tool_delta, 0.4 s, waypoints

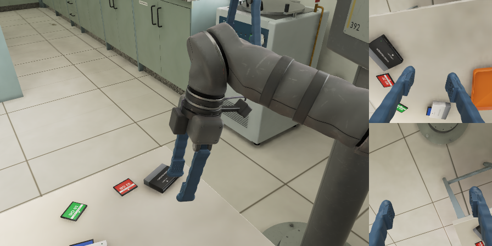R 153 250 814, 0 100 0, 39 0 -92, 124. L -9 403 425, -22 97 -6, 30 1 -95, 53. Camera 492, 0 54 84, 100 1 0

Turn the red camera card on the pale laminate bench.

R500500500500500500500 L409389574503467511500
